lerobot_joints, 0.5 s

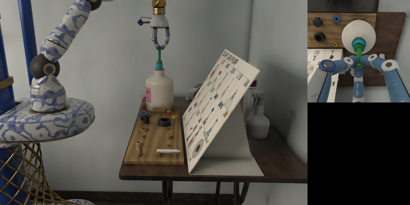R joints -39 33 -12 58 7 90 -30, 508 294 325, 0 1 -100, 50 86 1, 8, tips 0 -11 146, 11 6 146, -11 6 146. Torso joints 468. Base. Camera 545 -1135 476, -5 96 -29, 100 4 -1
{"j1.pos": -39.3, "j2.pos": 32.7, "j3.pos": -11.6, "j4.pos": 58.2, "j5.pos": 6.8, "j6.pos": 89.6, "j7.pos": -30.4, "grip.pos": 5, "thumb_x.pos": 0.0, "thumb_y.pos": -10.7, "thumb_z.pos": 146.0, "index_x.pos": 10.6, "index_y.pos": 6.5, "index_z.pos": 146.0, "middle_x.pos": -11.1, "middle_y.pos": 5.8, "middle_z.pos": 146.3, "t1.pos": 467.6, "forward.pos": 0.0, "left.pos": 0.0, "turn_left.pos": 0.0}

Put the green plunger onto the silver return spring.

{"j1.pos": -39.4, "j2.pos": 32.5, "j3.pos": -11.5, "j4.pos": 59.7, "j5.pos": 6.7, "j6.pos": 88.2, "j7.pos": -30.4, "grip.pos": 0, "thumb_x.pos": 0.0, "thumb_y.pos": -6.4, "thumb_z.pos": 143.9, "index_x.pos": 5.5, "index_y.pos": 2.5, "index_z.pos": 143.0, "middle_x.pos": -4.1, "middle_y.pos": 2.8, "middle_z.pos": 143.3, "t1.pos": 467.6, "forward.pos": 0.0, "left.pos": 0.0, "turn_left.pos": 0.0}
